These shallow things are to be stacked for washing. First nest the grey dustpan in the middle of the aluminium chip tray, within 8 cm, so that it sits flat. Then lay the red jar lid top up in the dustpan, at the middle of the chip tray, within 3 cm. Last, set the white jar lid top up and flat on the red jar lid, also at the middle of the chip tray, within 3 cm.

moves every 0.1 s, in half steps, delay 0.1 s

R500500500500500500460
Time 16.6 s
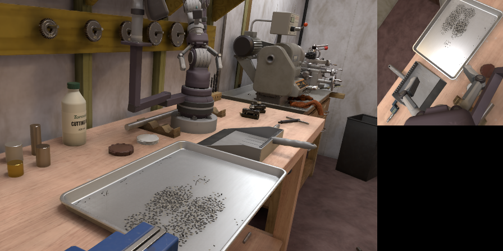C517 R513528468519585450405504469092e510478537

R503506501500498500460
R510514501500494500460
R520532502500484500460
R533552502498474501460
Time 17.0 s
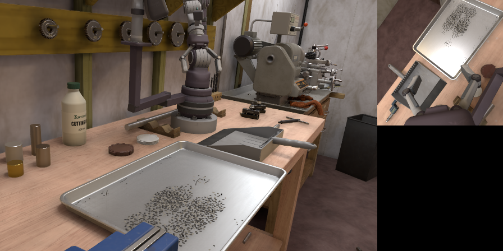C517 R515530468521585451406504466077e511478537

R546572504498464501460
R553586504498458501464
R559594506498454501500
R561598506497452499500
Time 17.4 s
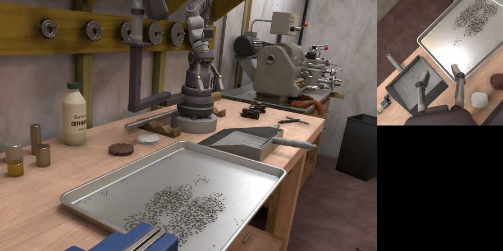C517 R523543468530585456416502447041e514479529

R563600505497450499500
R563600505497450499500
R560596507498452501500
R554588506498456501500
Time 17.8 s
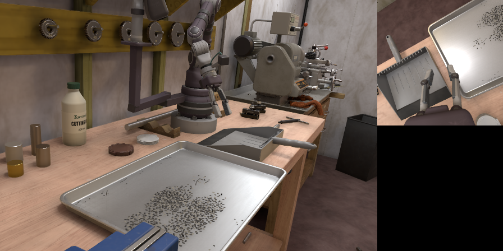C517 R533559469541584465434501425032e519484514

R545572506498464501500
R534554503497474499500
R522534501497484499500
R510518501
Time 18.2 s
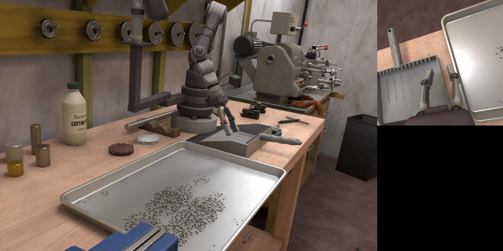C517 R539569470546584471447500415032e522491505

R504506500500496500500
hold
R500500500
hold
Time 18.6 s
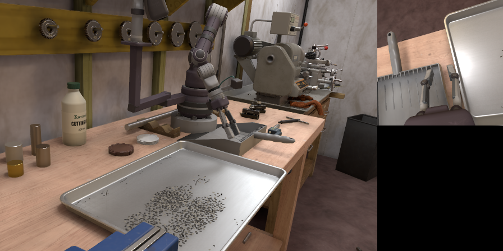C517 R540570470547584472449500414032e523491504

R498500501
R494504506
R487510510
R478522517500502500500
R468534525
R461544532500504500500
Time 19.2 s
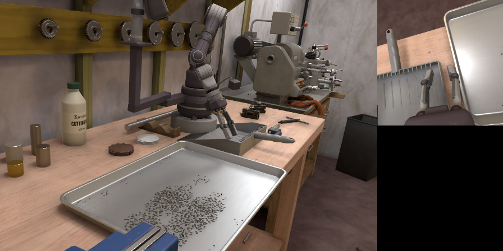C517 R537572472547584472449500414032e521493502

R459548533
R467544528
R477538520
R488528511
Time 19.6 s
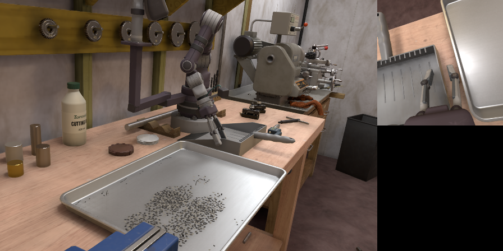C517 R531580476547584471447500415032e518498497

R496518505
R498510501
R500504500
hold
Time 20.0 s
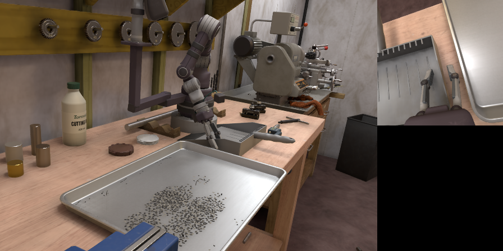C517 R530583477547584471447500415032e517500496

R500500500500500500468
hold
hold
hold
hold
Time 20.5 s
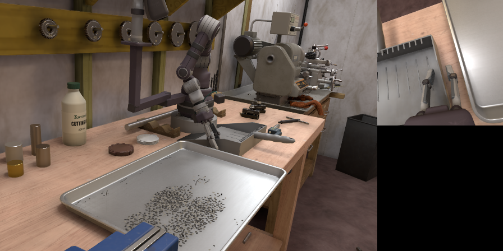C517 R530583477547584471448500415019e517500495

hold
hold
hold
hold
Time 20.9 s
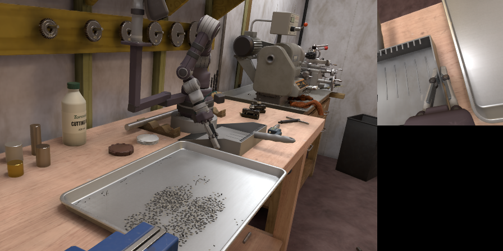C517 R530583477546584471448500415003e517500495

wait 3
R505500497
R512500493
R524498486
R535498477
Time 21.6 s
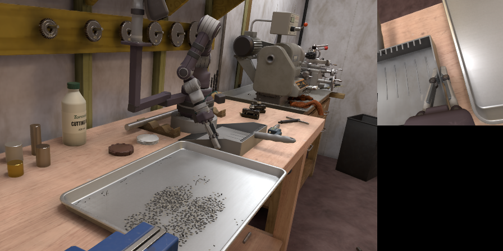C517 R531583477546584472448500415003e518500496

R544494472
R548488470502504499500
R541476474503508498500
R530462476504514495500
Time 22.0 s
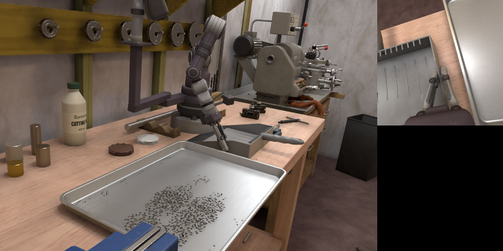C517 R538582473546584472448500415003e523499497

R508448477504520495500
R489438476506526494500
R467438470506534494500
R453448462504542495500
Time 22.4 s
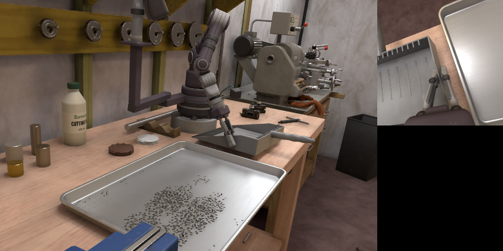C517 R540575469544584468440501420004e524494501

R442464455502546496500
R438478452503548498500
R437488451503550498500
R437496451502550496500
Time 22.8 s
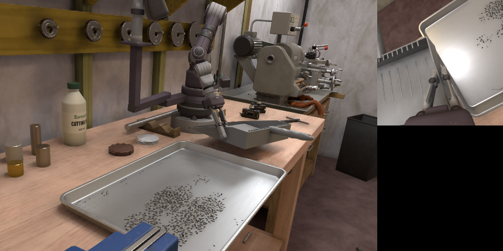C517 R530568461534584457420501440004e521490505

R436498452502550496500
R435498450502548496500
R436498452502548496500
R436500449501548495500
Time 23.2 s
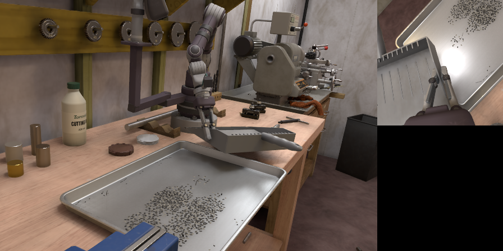C517 R520568453521584450407501464004e520492502

R437500451501548495500
R437498451500548496500
R436498452501550497500
R436498452500550496500
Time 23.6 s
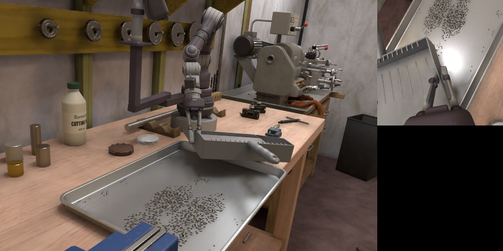C517 R509569445506584446400502491004e519496499

R436498452500550496500
R437498451500548496500
R437500451500548496500
R437502451498548497500
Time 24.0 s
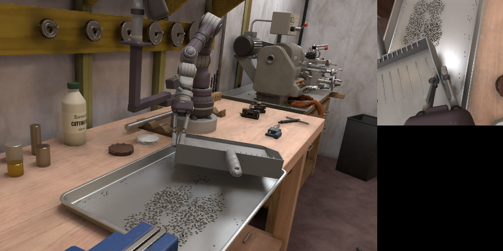C517 R500569437493584446401502516004e518499496

R438506452498546497500
R439512454498542497500
R448520458498536497500
R458524467498528497500
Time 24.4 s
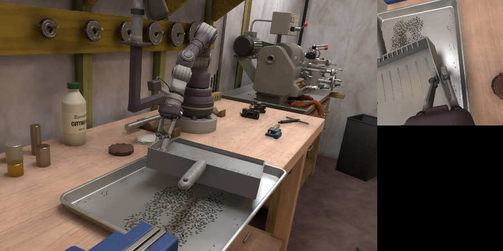C517 R489570429478584451410501543004e513510491

R473524476497518495500
R483518487497510495500
hold
hold
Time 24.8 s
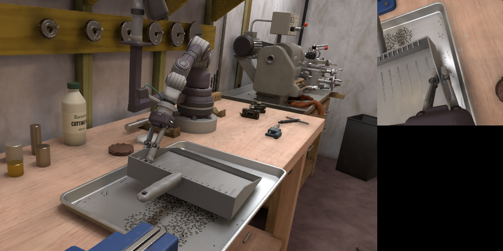C517 R484575425472584453415501553004e510517489

hold
R500498500497500495500
hold
hold
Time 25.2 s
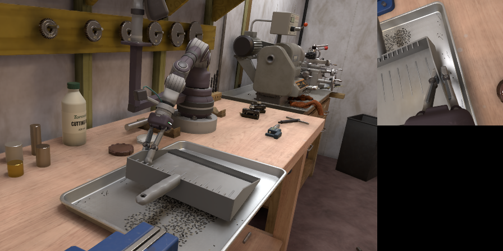C517 R483575425472584453415502553004e510517489

R501496497496500493500
hold
hold
hold
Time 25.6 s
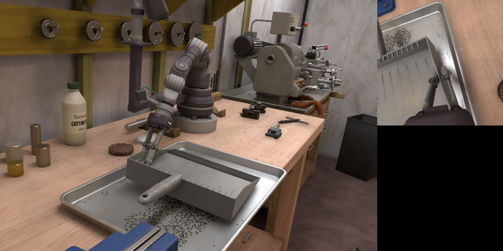C517 R483575425473584452415503553004e510517489

R500502500
R500506500
R500512500
R502518499
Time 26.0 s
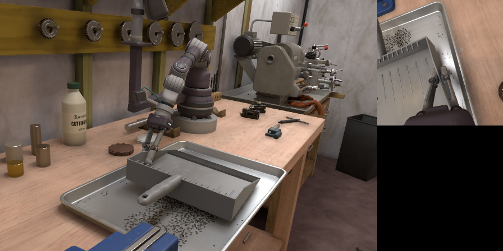C517 R483576425473584452415503553004e509517489

R500522500
R500522500
R500520500
R500516500
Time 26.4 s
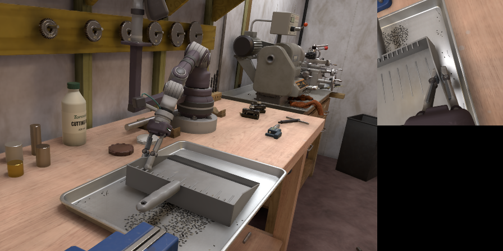C517 R483580425474584452415504553004e509520489

R500512500
hold
hold
hold
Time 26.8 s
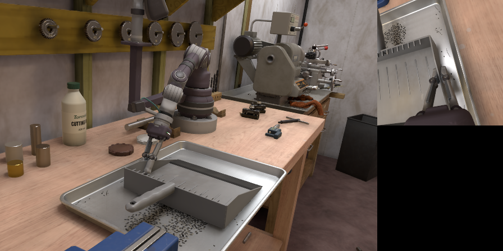C517 R483581425474584452415504553003e509521489

hold
R502500499499500498515
R502502499501500502500
hold
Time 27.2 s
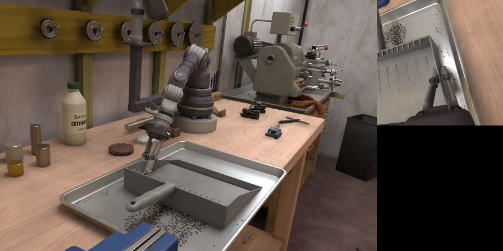C517 R484581425474584452415504553007e509521488

hold
hold
hold
hold
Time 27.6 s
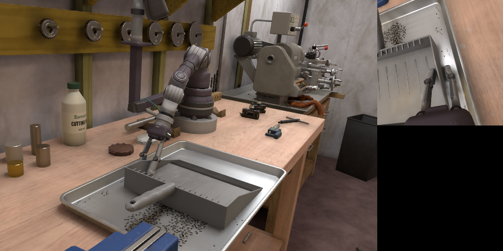C517 R484582425473584452415503553021e509522488

hold
hold
hold
hold
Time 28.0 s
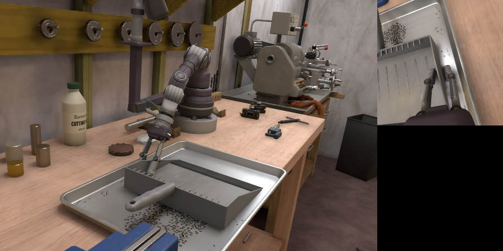C517 R484582425473584452415503553021e509522488

hold
hold
hold
hold
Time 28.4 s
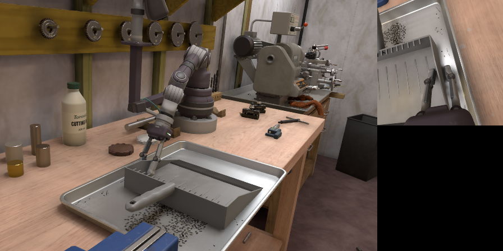C517 R484582425473584452415503553021e509522488

hold
hold
hold
hold
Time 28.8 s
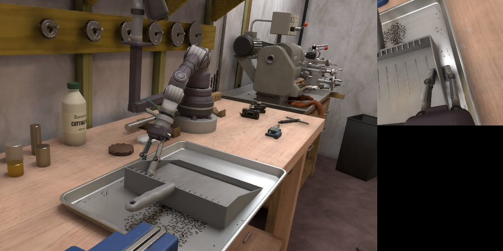C517 R484582425473584452415503553021e509522488

hold
hold
hold
hold
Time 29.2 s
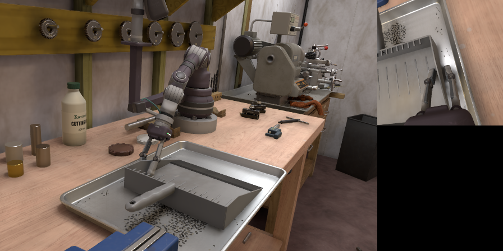C517 R484582425473584452415503553021e509522488

hold
hold
hold
hold
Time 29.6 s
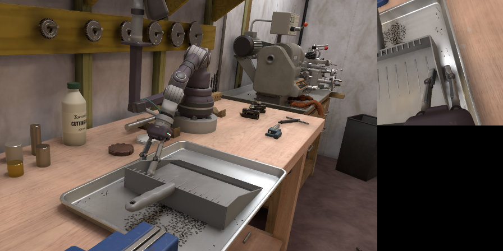C517 R484582425473584452415503553021e509522488

hold
hold
hold
hold
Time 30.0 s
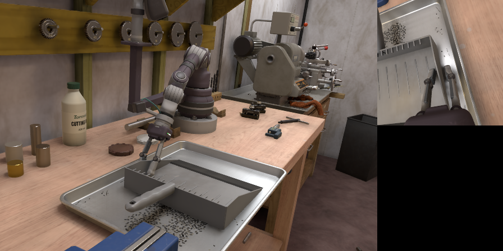C517 R484582425473584452415503553021e509522488

hold
hold
hold
hold
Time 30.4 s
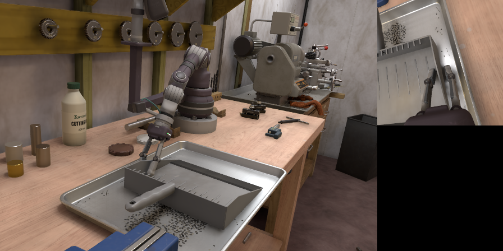C517 R484582425473584452415503553021e509522488

hold
hold
hold
hold
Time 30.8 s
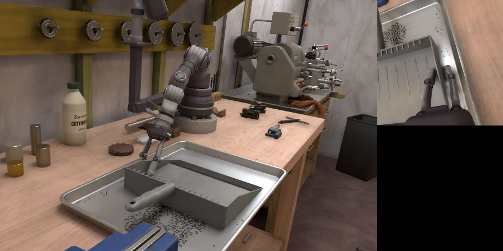C517 R484582425473584452415503553021e509522488

hold
hold
hold
hold
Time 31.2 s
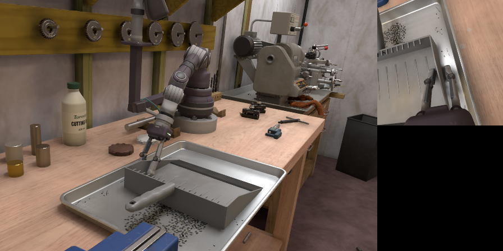C517 R484582425473584452415503553021e509522488

hold
hold
hold
hold
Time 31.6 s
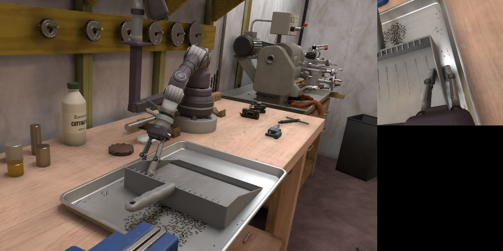C517 R484582425473584452415503553021e509522488

hold
hold
hold
hold
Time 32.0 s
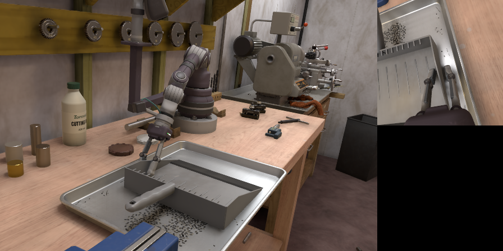C517 R484582425473584452415503553021e509522488

hold
hold
hold
R502492503
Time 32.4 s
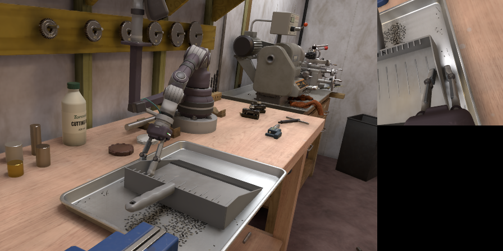C517 R484582425473584452415503553021e509522488

R501480506500502500500
R504460511500504500500
R507442517500508500500
R505438525499514503500
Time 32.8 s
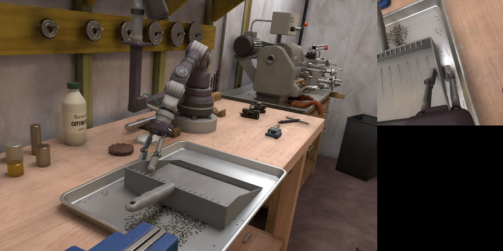C517 R484576426473584453416503555021e511516489

R499444531500522504540
R493464536499532505540
R485482538500538507540
R480496541500544507540
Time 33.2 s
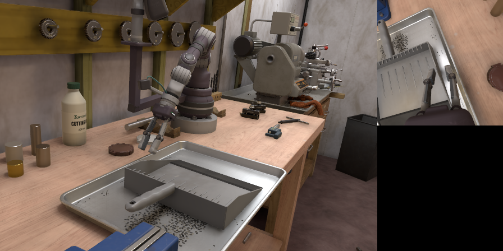C517 R484569432464583457425502567030e515508492

R477504541500546507540
R478508542498548508540
R478510542499548510540
R478510542499548510537
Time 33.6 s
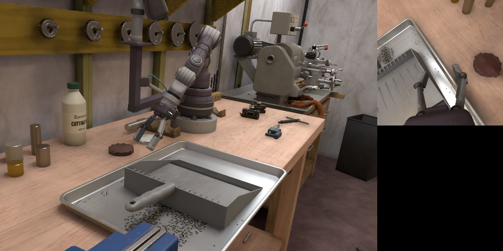C517 R480570438450580468445499584064e519508492

R476510543499548510500
R476510543498548508500
R478508542500546507500
R477508541500546507500
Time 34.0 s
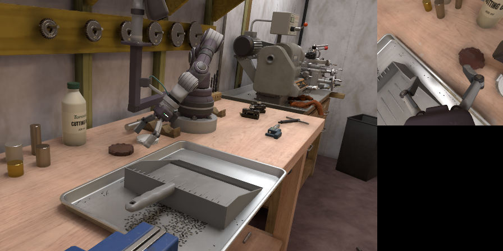C517 R476572445439577482470498595092e520510491

R477508541500548507500
R477508541498548508500
R478510542498548508500
R480510541499548510500
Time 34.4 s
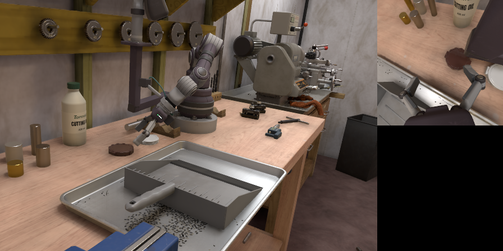C517 R472573452434575499496499600092e520514490

R479510540500546509500
R480508537500544507500
R482506533500538507500
R487504526499530505500
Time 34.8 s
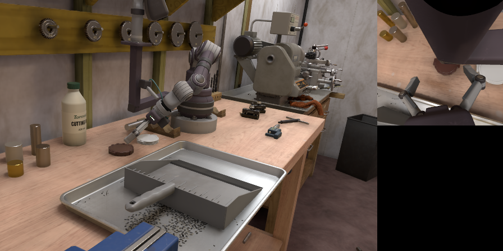C517 R469574458432572515522499598092e518519489

R492504518500520504500
R494502510501512502500
hold
R498500501500502500500
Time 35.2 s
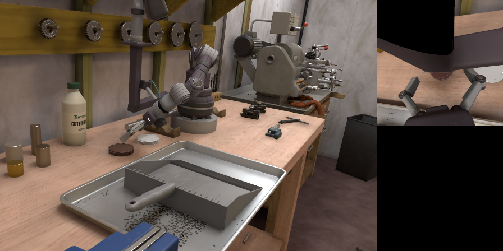C517 R468575461433571522531500595092e517521488

hold
hold
hold
hold
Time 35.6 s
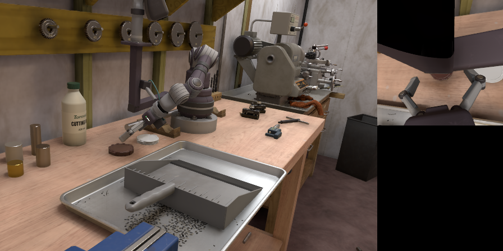C517 R468575461433571522531500595092e517521488

hold
hold
hold
R498508501
R495516503
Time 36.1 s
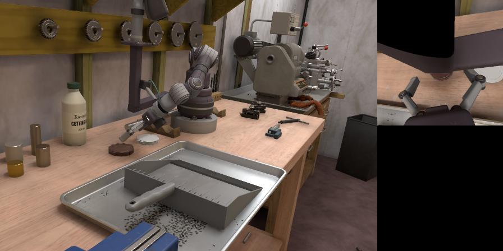C517 R468575461433571522531500595092e517521488

R489532504
R484542504
R481546504
R484544504
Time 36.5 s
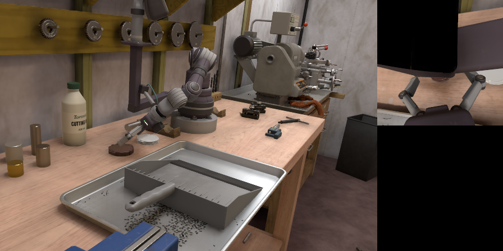C517 R466579461433571522531500595092e516524488

R489532504
R492520502
R496510500
hold
